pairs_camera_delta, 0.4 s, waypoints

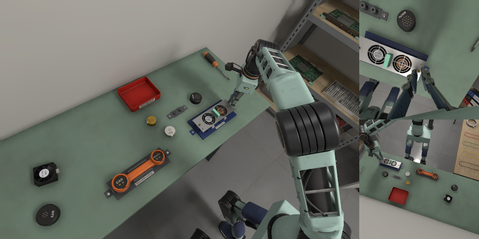R 229 -75 879, -16 51 84, 23 -81 54, 14. Base. Camera 722, 15 -52 -84

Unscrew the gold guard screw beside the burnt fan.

position x=-3 y=+2 z=-2 rotation rx=-8.6 ry=+28.2 rz=+46.8
